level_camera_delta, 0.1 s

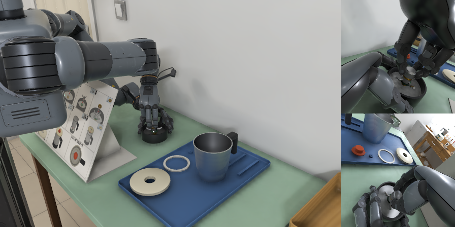R -82 553 1021, 0 100 0, -8 0 -100, 19, tips 17 31 123, 25 66 125, 6 66 124, -14 43 56. L -81 595 1036, 3 55 -83, -99 10 3, 96, tips 17 12 122, 29 -104 124, 6 -100 126, -14 -43 56. Base. Camera 618, -2 45 89, 100 4 0

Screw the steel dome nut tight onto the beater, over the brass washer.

R501500500500500500485t501511497i499493498m500493498r500500500 L499502500500500501498t500499500i500500500m500501500r500500500 B500500500
